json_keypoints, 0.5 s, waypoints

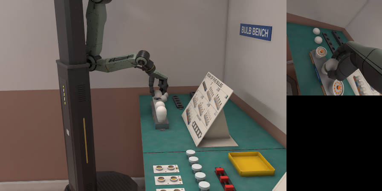R 343 -176 120, 0 0 -100, 99 12 0, 48, tips 20 22 149, 31 89 150, 8 89 149, -13 51 67. Base. Camera -605 -1590 593, 49 82 -28, 86 -52 -2
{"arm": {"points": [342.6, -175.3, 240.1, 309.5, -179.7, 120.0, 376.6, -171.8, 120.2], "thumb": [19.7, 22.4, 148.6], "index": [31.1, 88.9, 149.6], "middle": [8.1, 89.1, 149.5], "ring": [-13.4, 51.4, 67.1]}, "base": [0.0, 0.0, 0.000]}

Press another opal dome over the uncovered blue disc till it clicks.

{"arm": {"points": [341.7, -175.1, 219.3, 316.4, -178.5, 99.3, 367.6, -172.5, 99.4], "thumb": [21.5, 54.3, 140.5], "index": [29.1, 72.8, 146.9], "middle": [7.2, 73.0, 145.5], "ring": [-13.4, 51.4, 68.1]}, "base": [-0.2, 0.0, 0.000]}
